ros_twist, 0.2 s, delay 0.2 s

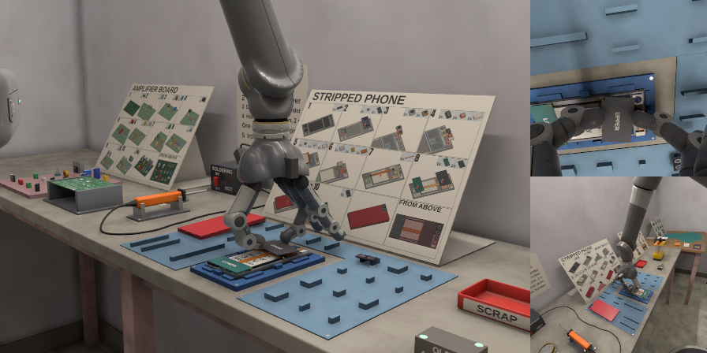R 531 160 24, 1 -1 -100, 98 20 1, 32, tips 0 -29 158, 30 118 163, 0 26 160, -30 115 165. Base. Camera 204 -671 308, 35 92 -19, 94 -35 0

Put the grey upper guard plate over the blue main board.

twist: {linear: {x: 0.000, y: 0.001, z: -0.006}, angular: {x: 0.00, y: -0.02, z: 0.22}}
gripper: {position: 0.029}
thumb: {thumb_x: 0.000, thumb_y: 0.000, thumb_z: 0.000}
index: {index_x: 0.000, index_y: 0.000, index_z: 0.000}
middle: {middle_x: 0.000, middle_y: 0.000, middle_z: 0.000}
ring: {ring_x: 0.000, ring_y: 0.000, ring_z: 0.000}
cmd_vel: {linear: {x: 0.000, y: 0.000}, angular: {z: 0.00}}
